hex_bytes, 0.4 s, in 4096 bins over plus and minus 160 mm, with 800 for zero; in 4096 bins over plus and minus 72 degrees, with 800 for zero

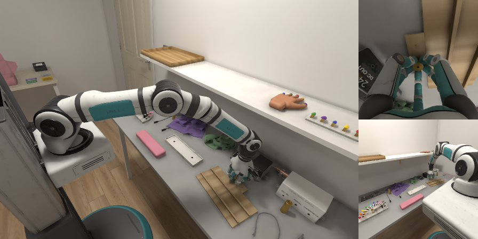R 321 717 537, 0 100 0, -83 0 56, 20, tips 0 -17 146, 17 -5 147, 10 14 147, -12 16 145, -18 -5 147. Base. Camera 745, 2 57 82, 100 -4 0

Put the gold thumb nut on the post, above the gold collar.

803805736800800800F73800800800800800800800800800800800800800800800800800800
